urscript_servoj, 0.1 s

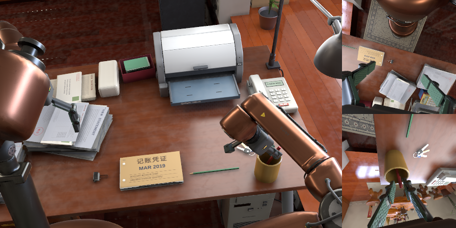R joints 90 117 -67 115 -105 90 -90, 520 -587 866, 22 -54 -82, 93 38 0, 26. L joints 142 57 -79 87 -52 108 -113, 494 58 1100, 0 0 -100, 0 100 0, 138. Torso joints 147. Camera -160 -258 1810, 69 -1 -73, -9 -99 -7
servoj([1.5679, 2.0362, -1.1655, 2.0121, -1.8242, 1.5645, -1.5660]) # right
rq_move(207) # right
servoj([2.4800, 0.9956, -1.3807, 1.5134, -0.9055, 1.8895, -1.9685]) # left
rq_move(0) # left
set_torso([0.147])

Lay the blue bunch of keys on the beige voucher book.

servoj([1.5799, 2.0487, -1.1532, 2.0073, -1.7936, 1.5674, -1.5999]) # right
